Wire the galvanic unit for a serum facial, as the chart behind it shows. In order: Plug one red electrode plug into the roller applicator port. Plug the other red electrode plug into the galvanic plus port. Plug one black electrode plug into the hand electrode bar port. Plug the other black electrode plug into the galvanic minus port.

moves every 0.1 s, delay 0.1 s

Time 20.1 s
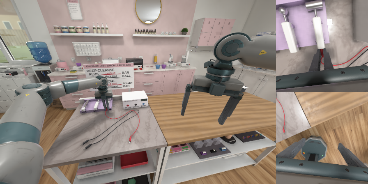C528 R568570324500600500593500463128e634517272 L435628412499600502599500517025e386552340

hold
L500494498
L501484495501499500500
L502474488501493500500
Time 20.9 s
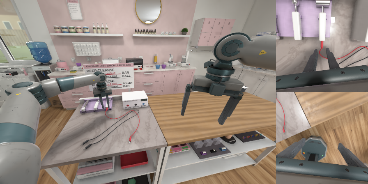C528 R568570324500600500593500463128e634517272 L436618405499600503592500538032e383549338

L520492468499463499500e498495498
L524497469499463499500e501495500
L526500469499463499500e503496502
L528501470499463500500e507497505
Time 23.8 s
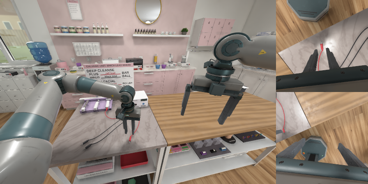C528 R568570324500600500593500463128e634517273 L490621347501600500401501513032e406540350

L500517499
L500527498500500501500e505512505
L500531499
L500529498
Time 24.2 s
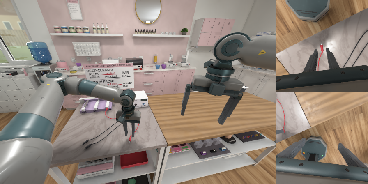C528 R568570324500600500593500463128e634517273 L490627346500600500401500513032e406542351

L500524499500499500500
L499516499
L499510499
L500505499500500500500
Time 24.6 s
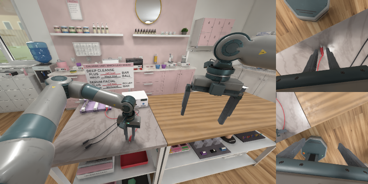C528 R568570324500600500593500463128e634517273 L490635346500600500401500512032e408547352

hold
hold
hold
L500499499500500500468
hold
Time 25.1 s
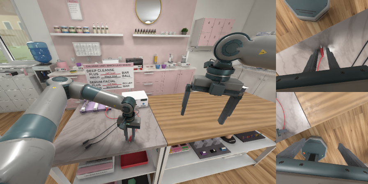C528 R568570324500600500593500463128e634517273 L490637346500600500401500513032e408548352

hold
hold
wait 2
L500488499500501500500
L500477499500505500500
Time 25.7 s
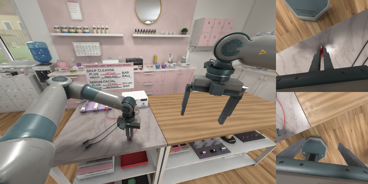C528 R568570324500600500593500463128e634517273 L490636346500600500401500513011e408548352

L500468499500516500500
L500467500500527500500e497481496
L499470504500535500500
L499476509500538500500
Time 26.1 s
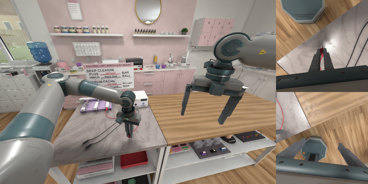C528 R568570324500600500593500463128e634517273 L490627347500600500405500533012e407543351

L498482515500538500500
L497487521500538500500
L496492526501539500500
L495496529501539500500e499503500
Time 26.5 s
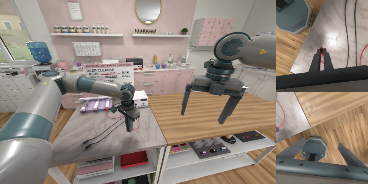C528 R568570324500600500593500463128e634517273 L489621352500600500429500571011e405541350

L495498531501539500500e499502500
L495498533501539500500
L495499533501539500500
L495498533500539500500
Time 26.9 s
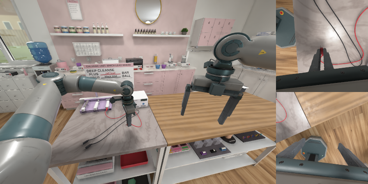C528 R568570324500600500593500463128e634517273 L487620363500600500469500595011e404542349

L495499533500539500500
L495499532501539500500
L495499532501539500500e505504503
L495499532501539500500e506501503
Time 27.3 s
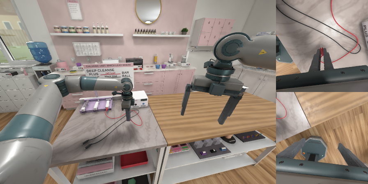C528 R568570324500600500593500463128e634517272 L485620375500600500514500599011e404544350

L495499533501539500500
L495499533501539500500
L495499533501539500500
L495498533501539500500
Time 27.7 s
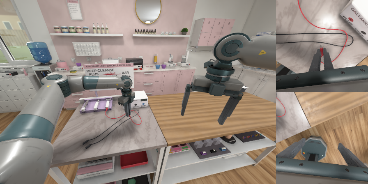C528 R568570324500600500593500463128e634517272 L484621386500600500557500582011e406545351

L495499533501539500500
L495501534501539501500
L494506539501539501500
L494510542501537500500
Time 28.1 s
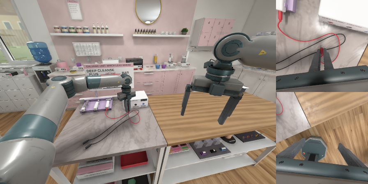C528 R568570324500600500593500463128e634517272 L482621398500600500588500548011e409547352

L493515539501527500500
L494517531501517500500
L496514521
L498510512
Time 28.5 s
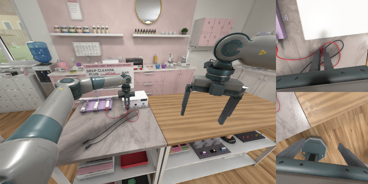C528 R568570324500600500593500463128e634517272 L480626411501600499598500519011e415551355

L499504506
hold
hold
hold
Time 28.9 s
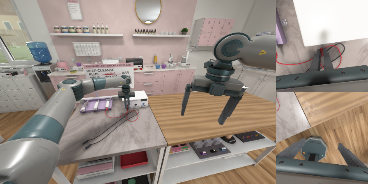C528 R568570324500600500593500463128e634517272 L479628414500600500598500518011e417553355

L496501498500500500507e502498501
L490503497
L483505496
L479506496500500500500
L478509496
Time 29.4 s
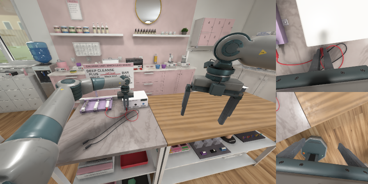C528 R568570324500600500593500463128e634517272 L476629413500600500598500518011e414552355

L481512497
L487513497
L493512498
L498510498
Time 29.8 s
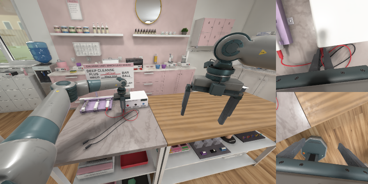C528 R568570324500600500593500463128e634517272 L470633413500600500598500518011e409554353

L500508499
L500508499
L500510498
L500511498
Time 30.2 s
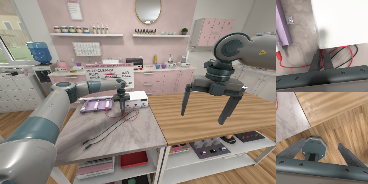C528 R568570324500600500593500463128e634517273 L469635413501600500598499518012e409555353

L500508498
hold
hold
hold
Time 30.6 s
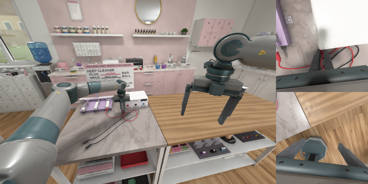C528 R568570324500600500593500463128e634517273 L469637413500600500598500518011e409556354

L500508498499500500490
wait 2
L500507498
L500503498
L500497498
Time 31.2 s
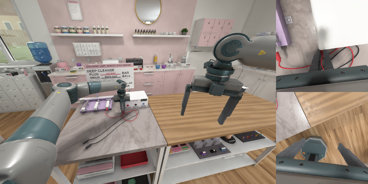C528 R568570324500600500593500463128e634517273 L469637413500600500598500518011e410556354

L502488499
L506479499
L514476500
L521480500
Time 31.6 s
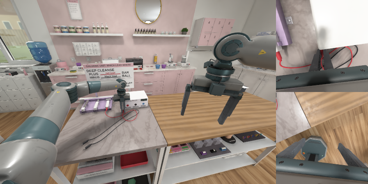C528 R568570324500600500593500463128e634517272 L470634412500600499598500518011e410555353

L523487501
L520491501
L515494501
L510495500
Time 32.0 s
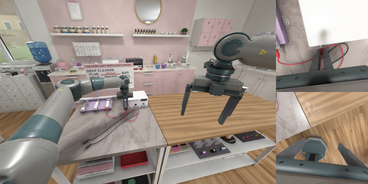C528 R568570324500600500593500463128e634517272 L477629413500600499598500518011e415553355

hold
hold
hold
hold
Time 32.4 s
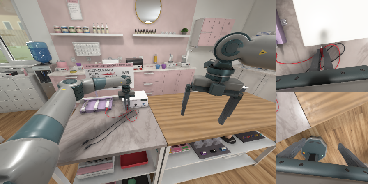C528 R568570324500600500593500463128e634517272 L479628414500600499598500518011e417552356

L502499502
L504499506501500500500
L504499509
L501499510
L499499509
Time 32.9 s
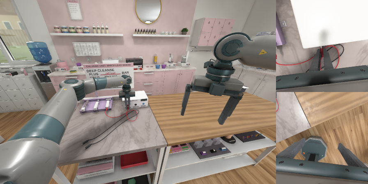C528 R568570324500600500593500463128e634517272 L480628415500600500598500518011e419553356

L498499509
L498499510502500501500
L498499514504500501500
L498499515
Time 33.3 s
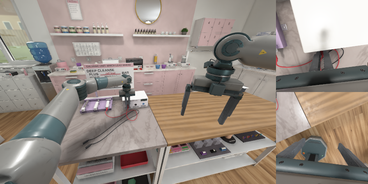C528 R568570324500600500593500463128e634517273 L480628419500600500598500518011e421553357

L498499515
L498499514
hold
L500499506502500499500
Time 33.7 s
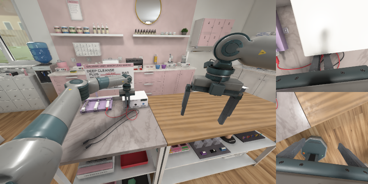C528 R568570324500600500593500463128e634517273 L479628422499600500598501518011e424554358

L501499503501500499500
L501499502
L501499502501500499500
hold
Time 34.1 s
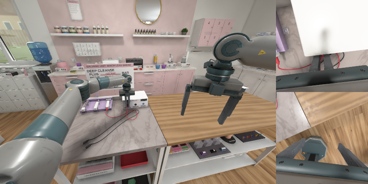C528 R568570324500600500593500463128e634517273 L479628422499600500598501518011e424554358

hold
L501499500
L502499499
L502499498
L502499498500500500521
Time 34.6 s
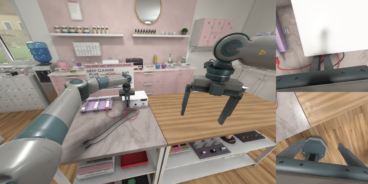C528 R568570324500600500593500463128e634517273 L479628422500600500598500518011e423553358

hold
hold
hold
L500496498
